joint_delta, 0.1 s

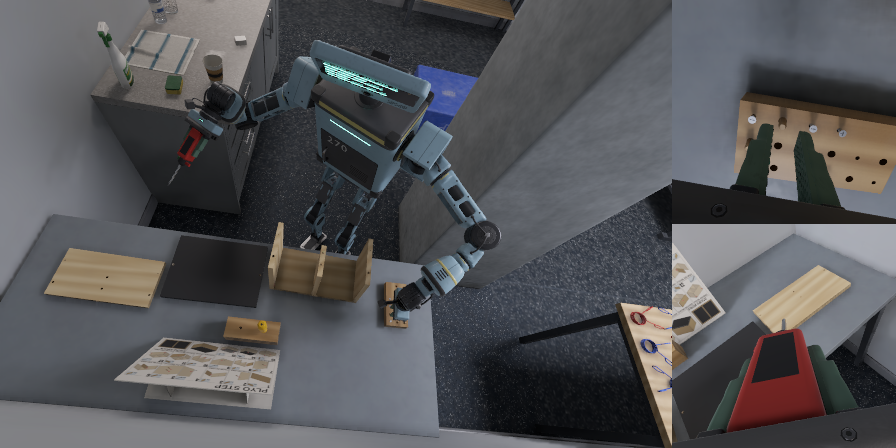R joints 40 42 9 128 41 -97 19, 491 -399 1160, 82 0 -58, -1 -100 0, 42. L joints 75 75 -88 94 79 -65 -39, 396 492 837, 0 1 -100, -88 -48 -1, 20. Torso joints 492. Base. Camera 888 328 2058, -47 -17 -87, -57 81 15

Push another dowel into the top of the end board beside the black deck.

R500500501501500499501490 L486480496475494512499500 B500500500
